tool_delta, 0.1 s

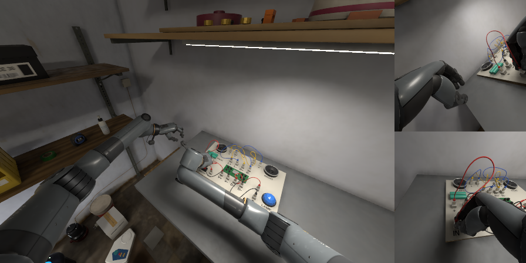R 11 563 484, -28 89 36, 89 10 45, 0, tips 16 39 123, 24 54 126, 6 43 120, -14 43 56. L -110 490 615, 43 87 25, -76 50 -42, 22, tips 17 -28 123, 25 -66 125, 6 -66 124, -13 -40 66. Base. Head 0 36. Camera 1472, 0 59 81, 100 0 0

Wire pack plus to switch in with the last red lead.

R500501502500499500500t503517493i499491497m500503501r500499503 L500500501500500500499t500499499i500499500m500500500r500500500 B500500500
